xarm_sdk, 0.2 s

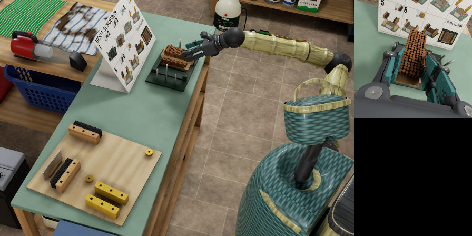R 779 -362 172, 75 30 -59, 37 -93 0, 45. Camera -99 867 1417, 40 -53 -75, -76 -64 5
arm.set_servo_cartesian([778.8, -361.5, 172.5, -179.9, -53.7, 21.6])
arm.set_gripper_position(342)

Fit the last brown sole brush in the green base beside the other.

arm.set_servo_cartesian([771.5, -376.6, 142.9, -180.1, -53.8, 21.6])
arm.set_gripper_position(268)
